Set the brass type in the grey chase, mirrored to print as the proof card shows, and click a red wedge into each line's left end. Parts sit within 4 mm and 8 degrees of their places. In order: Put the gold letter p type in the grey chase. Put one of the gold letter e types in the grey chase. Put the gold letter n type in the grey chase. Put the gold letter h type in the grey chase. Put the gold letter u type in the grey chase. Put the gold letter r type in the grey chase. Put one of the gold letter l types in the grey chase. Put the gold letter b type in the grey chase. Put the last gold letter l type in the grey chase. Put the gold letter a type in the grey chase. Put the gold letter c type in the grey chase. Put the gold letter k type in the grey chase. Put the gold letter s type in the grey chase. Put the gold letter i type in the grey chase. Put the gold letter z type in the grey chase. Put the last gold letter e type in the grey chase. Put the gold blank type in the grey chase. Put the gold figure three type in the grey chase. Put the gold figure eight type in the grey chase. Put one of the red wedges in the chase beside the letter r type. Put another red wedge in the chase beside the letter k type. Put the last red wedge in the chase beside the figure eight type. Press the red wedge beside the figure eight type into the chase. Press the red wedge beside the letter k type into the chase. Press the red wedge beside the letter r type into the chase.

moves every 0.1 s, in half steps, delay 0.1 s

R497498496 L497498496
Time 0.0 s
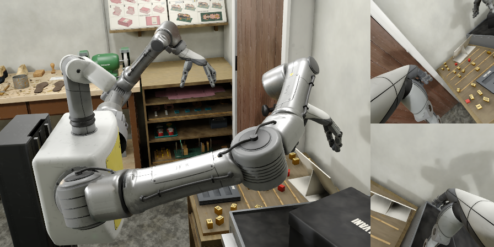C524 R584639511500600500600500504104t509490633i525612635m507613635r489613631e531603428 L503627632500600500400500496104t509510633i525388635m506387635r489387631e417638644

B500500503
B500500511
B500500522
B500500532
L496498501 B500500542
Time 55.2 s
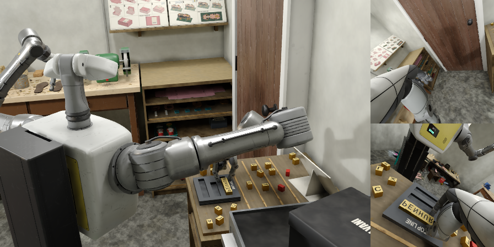C524 R524699570500600501400500491014t515529634i518571635m507548568r489546560e564619498 L365627650500600500437500422104t509510633i525388635m506387635r489387631e299638594

Ri501503500
R500488498
R500470498
R499462486500496500500i499500500m500499504r500498504
R496468466500488500500i498499500m500498507r500499506
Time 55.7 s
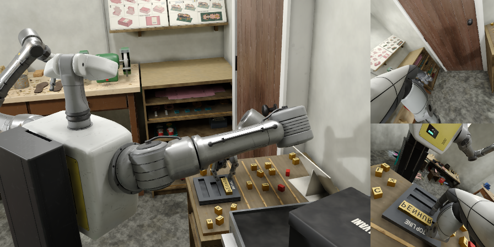C524 R524695570500600501400500491016t515529634i519573635m507548568r489546560e564616497 L365627650500600500437500422104t509510633i525388635m506387635r489387631e299638594

R493478440500478500500m499498508r500499507
R488486413498468500500m499500507r500499506
R487492399498464500500m500500502r500499505e508480454
R486496393500462500500m500500502
R486498393500460500500m500500503
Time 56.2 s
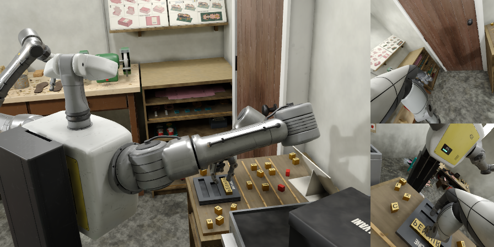C524 R521691550500600501406501466015t515529634i517573635m507546577r489544570e566611485 L365627650500600500437500422104t509510633i525388635m506387635r489387631e299638594

R486500393498460500500m500500502r500500501
R486502395496462501500m500501502
R485506397498462500500
R488512413498468500500
R492516436498478500500e499500484
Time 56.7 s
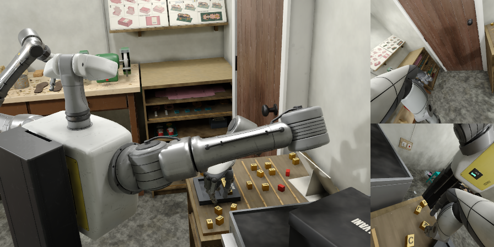C524 R516692521500600502426501433015t515529634i517573635m507547580r489544571e567609471 L365627650500600500437500422104t509510633i525388635m506387635r489387631e299638594

R495514464498486500500
R497506484
hold
hold
R502500498
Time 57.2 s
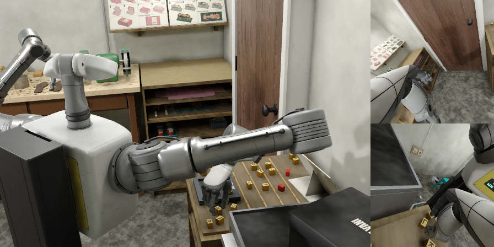C524 R516694517500600501430500429015t515529634i517573635m507547580r489544571e567609470 L365627650500600500437500422104t509510633i525388635m506387635r489387631e299638594

R503512495
R505532493498502500500
R505538493498504500500
R503530495
R502516498t500502500i499497500
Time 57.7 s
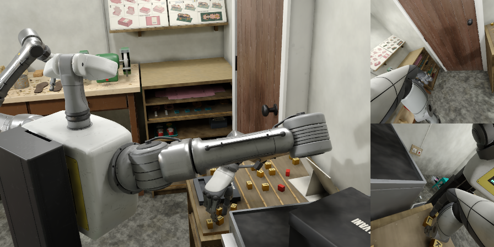C524 R517702516500600499428499430015t515529634i517573635m507547580r489544571e568613471 L365627650500600500437500422104t509510633i525388635m506387635r489387631e299638594

Rt501504500i500495500
R500500498
Rt500503501i500495500
Rt500503501i500495500
Rt500502499i500496499
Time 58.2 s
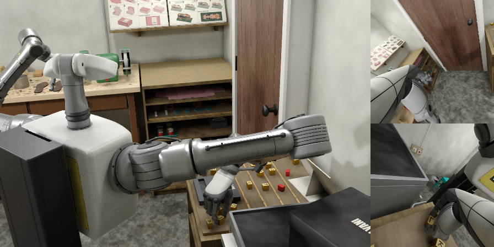C524 R517702516500600500429500430009t515532635i516568636m507547580r489544571e568613472 L365627650500600500437500422104t509510633i525388635m506387635r489387631e299638594

Rt501511496i502489496m500500497r500500498
Rt502519493i503482493r500500497
R499486496t502521493i503481493m500500496r500500497
R499464496t502521493i503481493m500500497r500500497
R502450510502504500500t501520493m500500497r500500497
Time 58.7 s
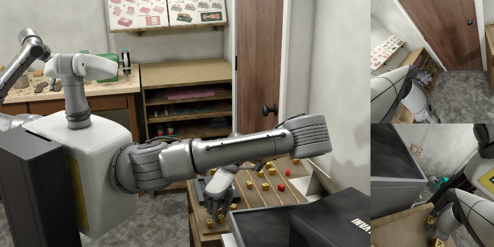C524 R517699516500600500429500430007t516533634i517566635m507547576r489544568e568612470 L365627650500600500437500422104t509510633i525388635m506387635r489387631e299638594

R504448532502510498500t501520493m500500497r500500497
R505456560504518497500t501520493m500500497r500501497
R509472590505528495500t501520494m500500497r500501497e495486548
R510486608505534493500t501520494m500500497r500501497
R509494614506536491500t501520494m500500497r500501497
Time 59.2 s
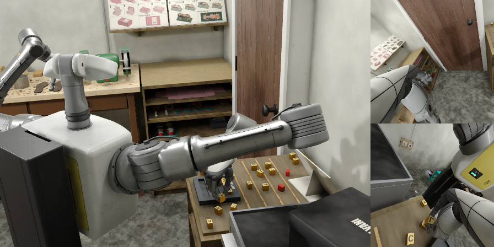C524 R519689535504600502416504446007t516533634i517566635m507547572r489545563e566607479 L365627650500600500437500422104t509510633i525388635m506387635r489387631e299638594

R509498614506536491500t501520493m500500497
R511500612506536491500t501520493m500501497r500501498
R511504610506536491500t501520493r500501499
R510508608506534491500t501520493
R509512592504530491500t501520493e480504565
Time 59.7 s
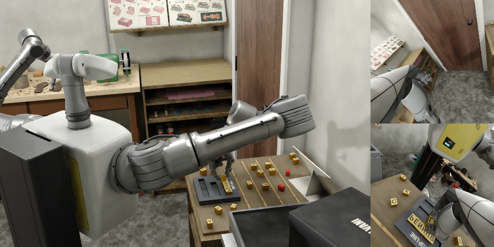C524 R522690566513599502404513476007t516534634i517566635m507548568r489546560e563609498 L365627650500600500437500422104t509510633i525388635m506387635r489387631e299638594

R506514562503520493500t501520493
R504512534503512495500t501520493
R502506510t501520493
Rt501520493
Rt501520493
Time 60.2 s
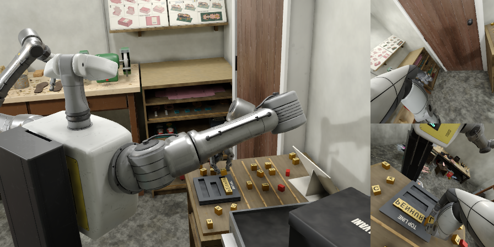C524 R523692575517599502402517487007t516534634i517566635m507548568r489547560e561610505 L365627650500600500437500422104t509510633i525388635m506387635r489387631e299638594

R500500498t501520493
Rt501520493
Rt501520493
R500500498t501520493
Rt501520493
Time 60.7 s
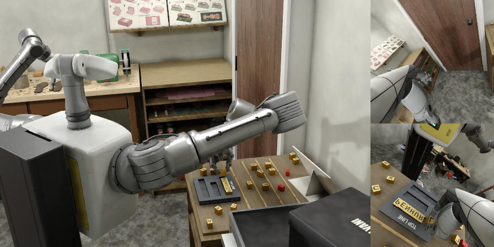C524 R523693576517599502402517487007t516534634i517566635m507548568r489547560e561610505 L365627650500600500437500422104t509510633i525388635m506387635r489387631e299638594

Rt501520493
Rt501520493
Rt501520493
R499500496t501520493
R499508492502502500500t501520493
R498518490502504500500t501520493
R499518492t501520493
R499514494t501520493
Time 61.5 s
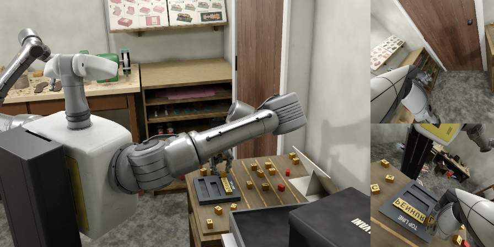C524 R523696575517599502402517488007t516534634i517566635m507548568r489547560e561612504 L365627650500600500437500422104t509510633i525388635m506387635r489387631e299638594

R497508496t501520493
R495504495500500502500t501520493
R499502496500500510500t501520493
R507504495497500519500t501520493
R511506496498500523500t501520493
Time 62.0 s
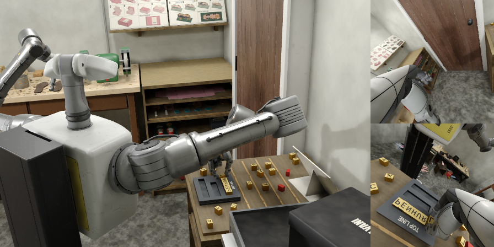C524 R522698574512599502401512488008t516534634i517566635m507548568r489547560e562616503 L365627650500600500437500422104t509510633i525388635m506387635r489387631e299638594

R509508496498500521500t501520493
R507504497498500513500t501520493
Rt501520493
Rt501520494
Rt501520494
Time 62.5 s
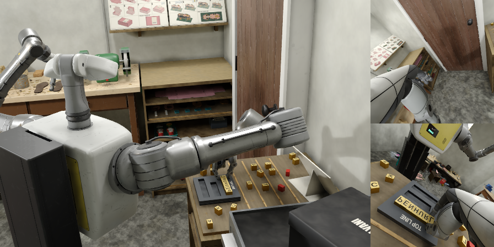C524 R523699574500600500401500488007t516534634i517566635m507548568r489547560e563620502 L365627650500600500437500422104t509510633i525388635m506387635r489387631e299638594

Rt500515495i502485495
Rt500505499i501495499
Rt500499500i500501500
hold
R499500496t500499500
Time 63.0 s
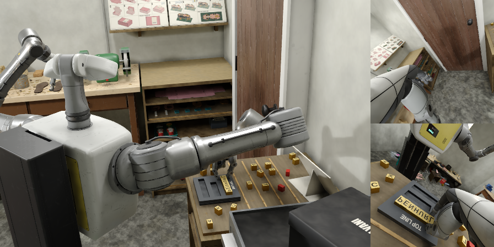C524 R523699574500600500401500488010t516533634i517568636m507548568r489547560e563620502 L365627650500600500437500422104t509510633i525388635m506387635r489387631e299638594

Ri500500499
Rt500497500i500503500
Rt500497499
hold
hold
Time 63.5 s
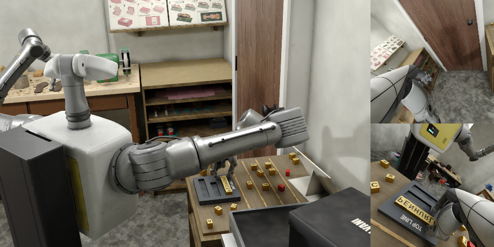C524 R523699574500600500401500488014t515530634i517570635m507548568r489547560e563620502 L365627650500600500437500422104t509510633i525388635m506387635r489387631e299638594

R502496498t500501500
R500480498
R502462498500498500500i500501500m500499503r500499503
R513462502500484500500t500500501m500499507r500498506
R526472509500466500500t500499501i500501500m500498508r500497507
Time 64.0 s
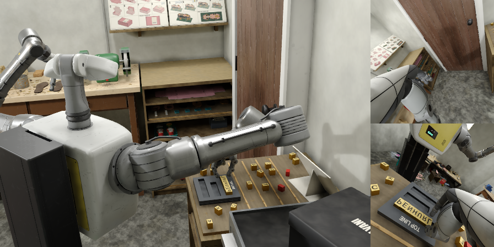C524 R524693574500600501401500483014t515530634i517572635m507547571r489545563e563618503 L365627650500600500437500422104t509510633i525388635m506387635r489387631e299638594

R544484518500444500500m499500508r500498507
R560492525500426498500r500499505
R564496527500418498500m500500502
R564498527500416498500m500500502r500500502
R564498527500414498500m500500502
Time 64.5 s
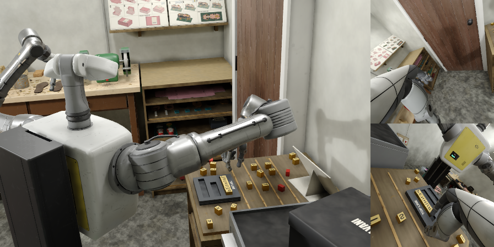C524 R538691580499600501427500432015t515529634i517573635m507547578r489543570e554619521 L365627651500600500437500422104t509510633i525388635m506387635r489387631e299638594

R564498527499416496500e445492574
R566498526499416496500
R566498526499414496500
R566500526501414496500
R566500524501416496500
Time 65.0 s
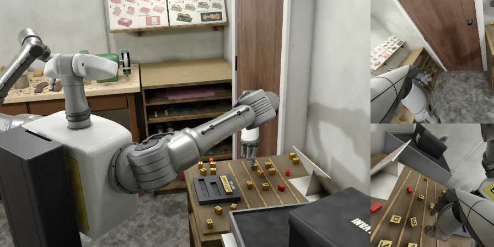C524 R557691589498600500504500400015t515529634i517573635m507547580r489543571e543617535 L365627650500600500437500422104t509510633i525388635m506387635r489387631e299638594

R566498524501416496500
R566498526502414498500
R566498528502414498500
R568498526502414498500
R566498526502414498500
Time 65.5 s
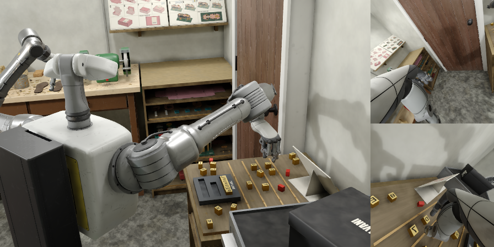C524 R573691596499600500568501427015t515529634i517573635m507547580r489543571e543611533 L365627650500600500437500422104t509510633i525388635m506387635r489387631e299638594

R566498526502416498500
R566498526504416497500
R566500524504416499500
R566504524504416499500
R561508523504422497500e530518464
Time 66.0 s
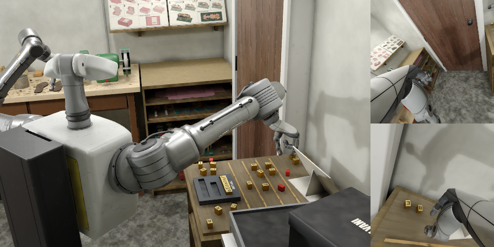C524 R592691604499600499600501504015t515529634i517573635m507547580r489543571e551609523 L365627650500600500437500422104t509510633i525388635m506387635r489387631e299638594

R548514515504440497500
R530516510504462499500
R515510503504480499500
hold
hold
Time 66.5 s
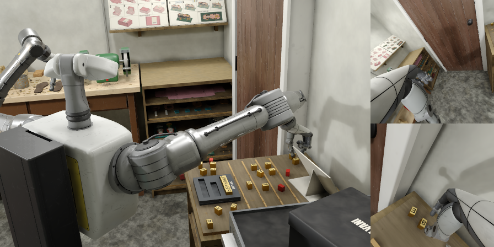C524 R600694607500600500593500536015t515529634i517573635m507547580r489543571e555613518 L365627650500600500437500422104t509510633i525388635m506387635r489387631e299638594

hold
hold
R502498498500500500500
hold
R499498496
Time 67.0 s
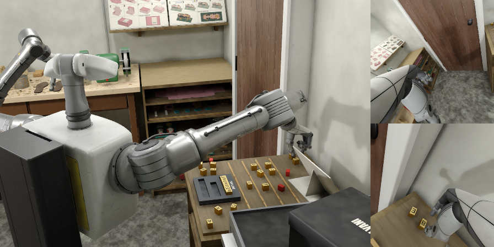C524 R600694607500600500593500536015t515529634i517573635m507547580r489543571e555613518 L365627650500600500437500422104t509510633i525388635m506387635r489387631e299638594

hold
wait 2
R496520503
R493540507
R493538505
R498522500t500502500i499499500
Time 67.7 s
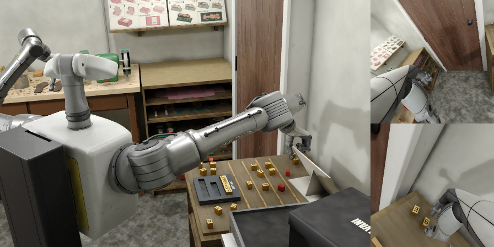C524 R599701609500600500593500536015t515529634i517573635m507547580r489543571e554617520 L365627650500600500437500422104t509510633i525388635m506387635r489387631e299638594

R499510496t501505500i500495500
Rt501505500
Rt501505500i501495500
Rt500500499i500499500
Rt501507498i501492498m500500499r500500499
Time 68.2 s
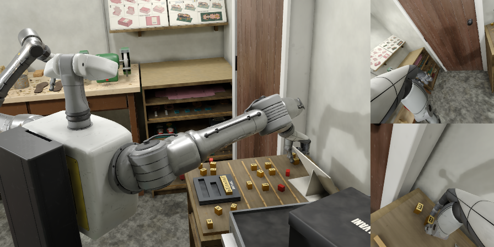C524 R599702608500600500593500536009t516533635i517569636m507547580r489543571e554618521 L365627650500600500437500422104t509510633i525388635m506387635r489387631e299638594

Rt501515495i502484495m500500497r500500497
Rt502521493i503479492m500500496
R499494496t502521493r500500497
R499474496t502521493m500500497r500500497
R497452496500502500500t502521493m500500497r500500497
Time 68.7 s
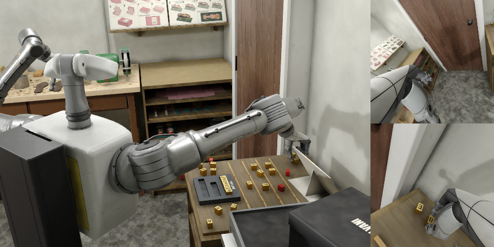C524 R599700608500600500593500536007t516534634i517566635m507547576r489543567e554616520 L365627650500600500437500422104t509510633i525388635m506387635r489387631e299638594

R484444493500516500500t502521493m500500497r500500497
R463448487498534502500t502521493m500500497r500501497
R439462481499556504500t502521493m500500497r500501497
R422478474499574504500t502521493m500500497r500501497
R415490469499582504500t502521493m500500497
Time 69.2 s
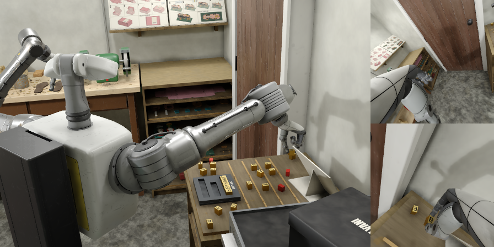C524 R589690606498600501600502505007t516534634i517567635m507547572r489544563e549606524 L365627650500600500437500422104t509510633i525388635m506387635r489387631e299638594

R416496465499584504500t502521493m500501497r500501498
R417498461499584506500t502521493
R419500458499584506500t502521493r500502499
R420498456501584506500t502521493
R420500454501584504500t502521493e492514514
